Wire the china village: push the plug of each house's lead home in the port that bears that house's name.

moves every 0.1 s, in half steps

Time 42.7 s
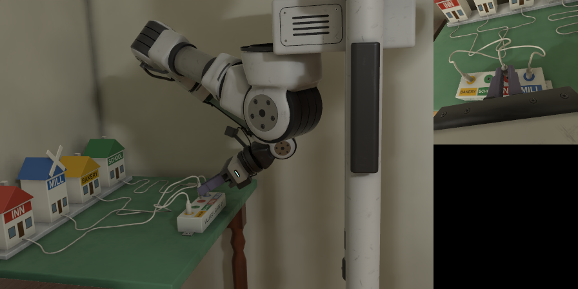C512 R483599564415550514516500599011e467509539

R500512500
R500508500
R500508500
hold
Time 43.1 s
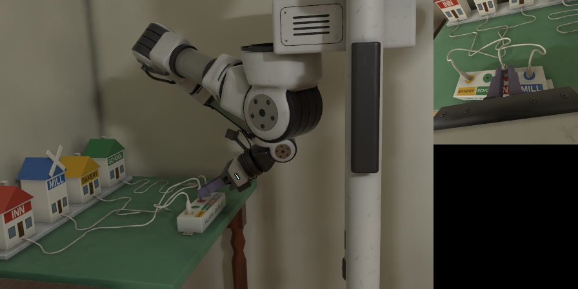C512 R483600564414550514516500599011e468510540

hold
R498502500
R498496500
R498488500
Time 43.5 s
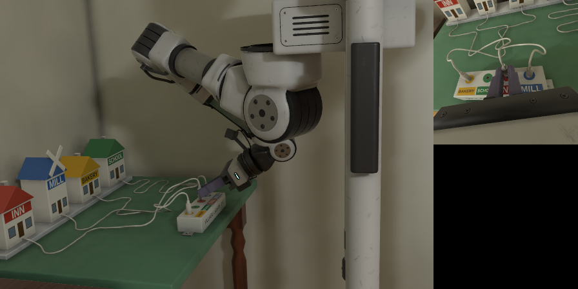C512 R483600564415550514516500599011e467510539

R500480500
R500482500
R500488500
hold
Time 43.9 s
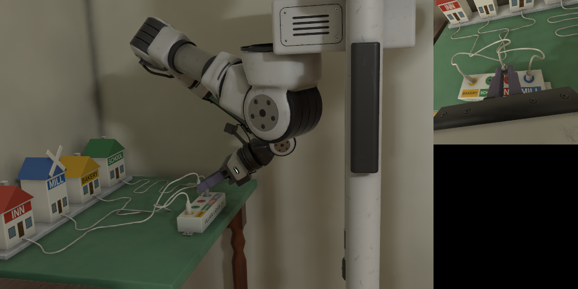C512 R483596564415550514516500599011e467507538

hold
hold
R504504498
R508506497
R508512497
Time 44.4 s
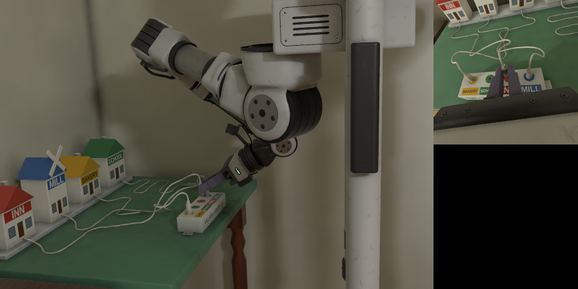C512 R484597563415550514516500599011e468507538

R506516499
R504516500
R502512500
R500508500
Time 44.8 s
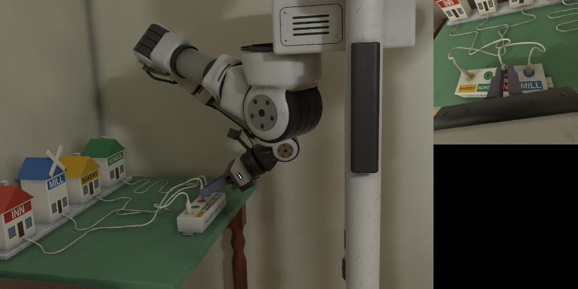C512 R485600563415550514516500599011e468510540

R500508500
hold
hold
R500502500
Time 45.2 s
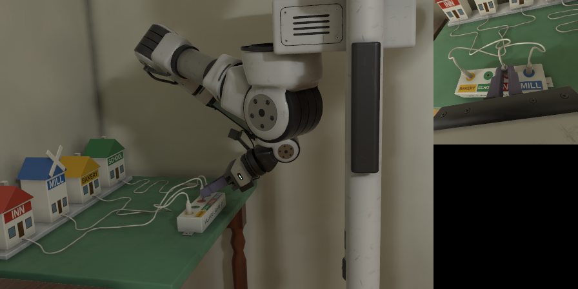C512 R485600563414549514516500599011e469511541

R500498500
R500488500
R500480500
R500482500
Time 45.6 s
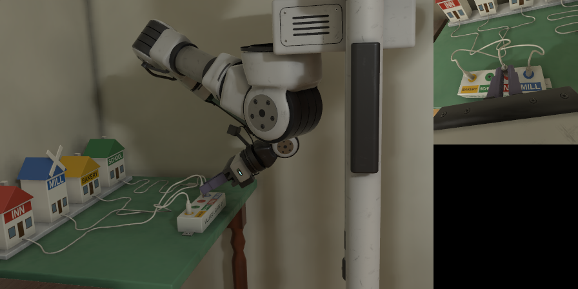C512 R485597563415551514516500599011e468508539

R498490500
R500496500
R500498500
hold
hold
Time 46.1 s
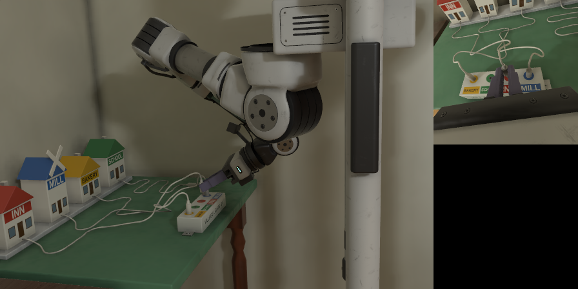C512 R485596563415550514516500599011e468507539

R496504500
R492506503
R490512503
R490516501
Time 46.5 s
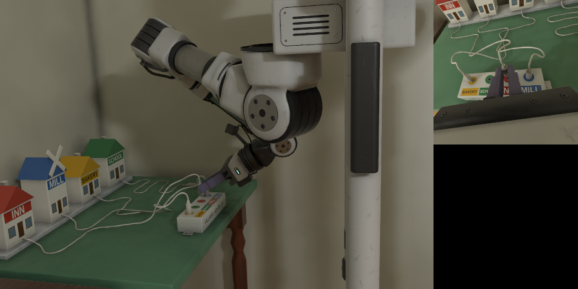C512 R483597564415550514516500599011e467508538

R494516501
R498512500
R500508500
R500506500
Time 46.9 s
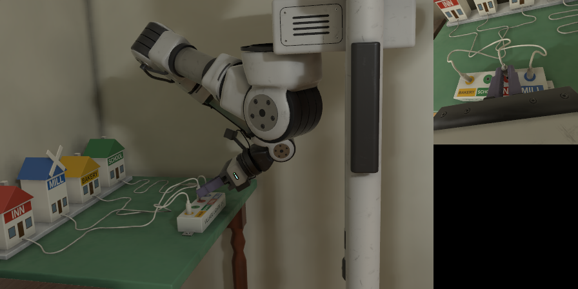C512 R482600564414550514516500599011e467509539

R500508500
hold
hold
R500504500
